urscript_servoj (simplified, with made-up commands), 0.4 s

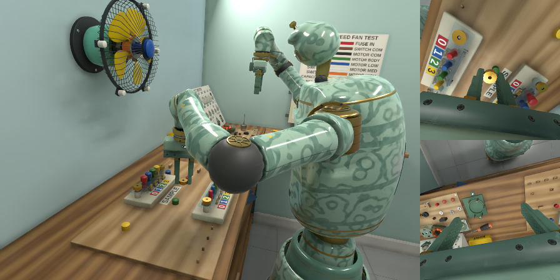R joints 148 60 -86 125 -101 141 -162, 333 -250 322, 0 0 -100, 0 100 0, 110. L joints 95 57 -75 117 130 -122 30, 476 257 102, 2 0 -100, 95 33 1, 24. Torso joints 211. Base. Camera 250 873 426, 23 -93 -30, -96 -26 6
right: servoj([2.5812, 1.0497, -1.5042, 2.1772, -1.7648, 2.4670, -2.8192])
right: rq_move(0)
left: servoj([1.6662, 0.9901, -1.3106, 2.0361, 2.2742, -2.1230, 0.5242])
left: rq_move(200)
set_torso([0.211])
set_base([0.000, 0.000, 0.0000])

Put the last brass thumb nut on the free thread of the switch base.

left: servoj([1.8644, 0.8607, -1.4478, 2.1598, 2.3762, -2.0668, 1.1129])
left: rq_move(255)
set_base([0.000, 0.000, 0.0003])
